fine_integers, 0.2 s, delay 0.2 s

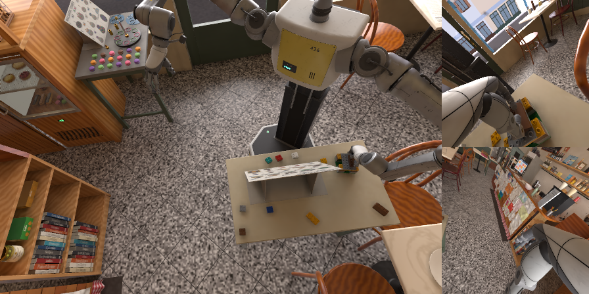R 503 -438 555, 0 0 -100, 100 0 0, 104, tips 9 -10 133, 25 112 135, 6 113 135, -11 113 131. L 144 410 85, 0 0 -100, 86 51 0, 4, tips 17 -36 122, 19 -66 123, 7 -47 75, -11 -43 67. Base. Camera 886 225 1268, -32 -34 -88, -58 81 -11
50283,-43835,55493,-22195,-22234,-38,10370,876,-998,13307,2487,11226,13491,649,11269,13534,-1136,11309,13134,14388,41010,8537,15557,27264,63,403,1734,-3607,12155,1861,-6607,12329,721,-4651,7454,-1054,-4339,6651,0,0,0

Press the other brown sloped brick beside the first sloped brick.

50245,-43836,55475,-22196,-22236,-41,10370,877,-993,13308,2491,11222,13493,654,11266,13535,-1140,11305,13136,14414,40980,8968,15572,27269,43,866,1652,-3126,12189,1790,-7008,12389,716,-4707,7902,-1056,-4313,7075,8,17,-1
